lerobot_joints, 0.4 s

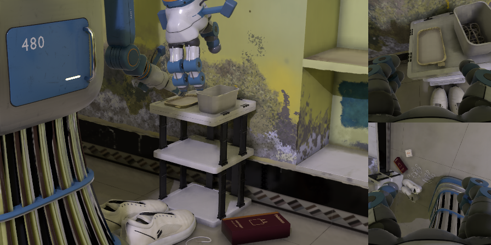R joints 7 83 45 110 70 -44 10, 370 168 635, 11 39 -92, 20 -91 -36, 96, tips 0 -60 116, 16 58 118, -15 59 118. L joints 114 86 11 77 157 58 -103, -101 683 423, -1 85 -52, 99 -8 -15, 90, tips 0 58 115, 15 -54 117, -15 -56 117. Torso joints 26. Camera 954 -709 844, -55 78 -29, 82 58 1
{"right_j1.pos": 6.8, "right_j2.pos": 82.8, "right_j3.pos": 44.6, "right_j4.pos": 109.8, "right_j5.pos": 70.3, "right_j6.pos": -44.2, "right_j7.pos": 9.7, "right_grip.pos": 84, "right_thumb_x.pos": 0.0, "right_thumb_y.pos": -60.2, "right_thumb_z.pos": 115.7, "right_index_x.pos": 15.5, "right_index_y.pos": 58.4, "right_index_z.pos": 117.6, "right_middle_x.pos": -14.9, "right_middle_y.pos": 58.7, "right_middle_z.pos": 117.7, "left_j1.pos": 113.9, "left_j2.pos": 85.7, "left_j3.pos": 11.3, "left_j4.pos": 76.6, "left_j5.pos": 157.2, "left_j6.pos": 57.9, "left_j7.pos": -103.4, "left_grip.pos": 79, "left_thumb_x.pos": 0.0, "left_thumb_y.pos": 57.7, "left_thumb_z.pos": 115.3, "left_index_x.pos": 15.1, "left_index_y.pos": -54.4, "left_index_z.pos": 117.3, "left_middle_x.pos": -15.3, "left_middle_y.pos": -55.6, "left_middle_z.pos": 117.3, "t1.pos": 25.9}

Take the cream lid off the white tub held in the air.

{"right_j1.pos": 6.8, "right_j2.pos": 82.8, "right_j3.pos": 44.6, "right_j4.pos": 109.8, "right_j5.pos": 70.3, "right_j6.pos": -44.2, "right_j7.pos": 9.7, "right_grip.pos": 84, "right_thumb_x.pos": 0.0, "right_thumb_y.pos": -60.5, "right_thumb_z.pos": 115.7, "right_index_x.pos": 15.6, "right_index_y.pos": 58.4, "right_index_z.pos": 117.6, "right_middle_x.pos": -14.8, "right_middle_y.pos": 59.0, "right_middle_z.pos": 117.7, "left_j1.pos": 116.1, "left_j2.pos": 79.8, "left_j3.pos": 10.9, "left_j4.pos": 89.4, "left_j5.pos": 157.1, "left_j6.pos": 64.4, "left_j7.pos": -105.4, "left_grip.pos": 78, "left_thumb_x.pos": 0.0, "left_thumb_y.pos": 57.8, "left_thumb_z.pos": 115.4, "left_index_x.pos": 15.1, "left_index_y.pos": -54.8, "left_index_z.pos": 117.2, "left_middle_x.pos": -15.3, "left_middle_y.pos": -55.2, "left_middle_z.pos": 117.3, "t1.pos": 25.7}
